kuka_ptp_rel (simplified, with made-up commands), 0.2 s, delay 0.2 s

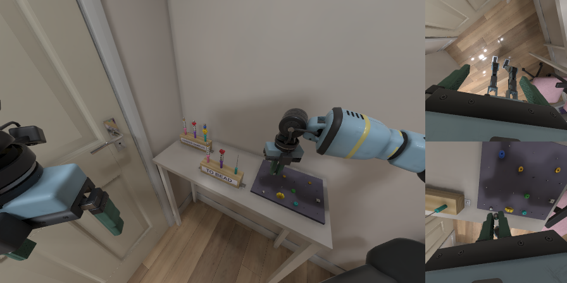R joints 112 62 -88 105 -92 89 -116, 486 -344 928, 0 0 -100, -35 -94 0, 11. L joints 154 44 -99 130 122 -87 83, 329 160 1098, 0 0 -100, 0 -100 0, 110. Torso joints 417. Base. Camera 193 -22 1339, 78 -20 -60, -25 -97 0

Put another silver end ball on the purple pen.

R: PTP_REL {A1 1.99, A2 -7.23, A3 1.35, A4 -6.38, A5 1.29, A6 2.86, A7 -8.06}
R: GRIP(8.8)
